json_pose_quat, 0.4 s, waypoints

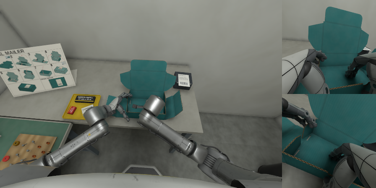R 475 -8 31, -19 13 -97, 97 -12 -21, 71, tips 15 24 123, 25 113 135, 6 110 134, -11 113 131. L 496 91 67, 11 -70 -71, -99 -6 -9, 104, tips 7 27 126, 25 -128 125, 10 -128 125, -14 -129 121. Base. Head 3 53. Camera 122 5 710, 60 3 -80, 6 -100 0
{"right": {"position": [0.475, -0.008, 0.031], "rotation": [0.113, -0.749, -0.652, 0.030], "gripper": 0.071, "thumb": [0.015, 0.024, 0.123], "index": [0.025, 0.113, 0.135], "middle": [0.006, 0.110, 0.134], "ring": [-0.011, 0.113, 0.131]}, "left": {"position": [0.496, 0.091, 0.067], "rotation": [0.229, 0.660, -0.647, 0.305], "gripper": 0.104, "thumb": [0.007, 0.027, 0.126], "index": [0.025, -0.128, 0.125], "middle": [0.010, -0.128, 0.125], "ring": [-0.014, -0.129, 0.121]}, "base": [0.000, 0.000, 0.000], "head": [0.058, 0.931]}

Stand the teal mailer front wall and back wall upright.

{"right": {"position": [0.473, -0.009, 0.021], "rotation": [0.133, -0.747, -0.650, 0.045], "gripper": 0.072, "thumb": [0.015, 0.026, 0.121], "middle": [0.005, 0.116, 0.136]}, "left": {"position": [0.491, 0.090, 0.058], "rotation": [0.243, 0.664, -0.641, 0.298], "middle": [-0.006, -0.131, 0.124], "ring": [-0.001, -0.118, 0.125]}, "head": [0.060, 0.931]}
